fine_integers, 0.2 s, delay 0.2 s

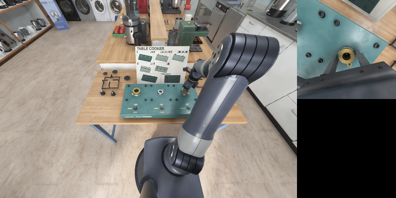R 485 -120 89, 7 8 -99, 71 -70 -1, 57. Base. Head 0 55. Camera 13 153 655, 57 0 -82, 0 -100 0
48550,-11973,8944,-28544,-11890,-1401,5724,0,0,0,-17,9587

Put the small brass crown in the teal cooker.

48580,-11993,14125,-29337,-10203,-1181,5724,20,-24,3,-7,9573
